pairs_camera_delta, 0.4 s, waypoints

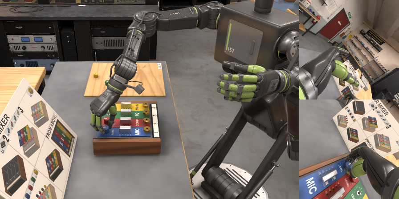R -156 100 1087, -2 84 54, -77 33 -54, 14, tips 14 31 124, 24 60 124, 5 60 124, -10 43 56, -22 42 51. L 190 -71 767, -95 -25 18, 28 -41 87, 96, tips 15 12 123, 21 -106 124, 4 -106 125, -13 -107 122, -28 -104 102. Base. Camera 782, 2 -83 -55

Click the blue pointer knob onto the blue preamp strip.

R: position x=+0 y=+1 z=+3 rotation rx=+0.6 ry=+0.3 rz=-0.4 grip=-14 thumb thumb_x=+4 thumb_y=+26 thumb_z=-10 index index_x=-2 index_y=-10 index_z=-3 middle middle_x=+0 middle_y=-13 middle_z=-5 ring ring_x=+0 ring_y=+0 ring_z=+1 little little_x=+0 little_y=+0 little_z=+0 | L: position x=-2 y=+2 z=-1 | base forward=+0 left=+0 turn_left=+0.0
